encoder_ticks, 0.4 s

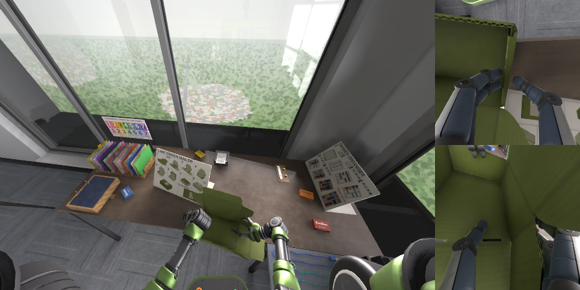R joints 20 -5 71 47 -97 -40, 421 -127 37, 53 75 -39, 83 -38 41, 61, tips 0 -45 154, 12 40 145, -12 24 147. L joints -29 -10 101 -41 -86 -71, 429 114 78, 25 -10 -96, 30 95 -2, 18, tips 0 18 145, 12 -16 147, -12 -17 147. Torso joints 763. Base. Camera 112 -1 974, 73 -2 -68, -2 -100 0
2274,1986,2858,2586,939,1589,61,0,-45,154,12,40,145,-12,24,147,1716,1931,3195,1580,1067,1235,18,0,18,145,12,-16,147,-12,-17,147,763,0,0,2048

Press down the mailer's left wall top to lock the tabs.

2267,1981,2859,2570,968,1581,63,0,-50,153,12,40,145,-12,20,146,1881,1940,3267,1876,1064,1071,2,0,10,145,12,-7,147,-12,-9,147,762,0,0,2048
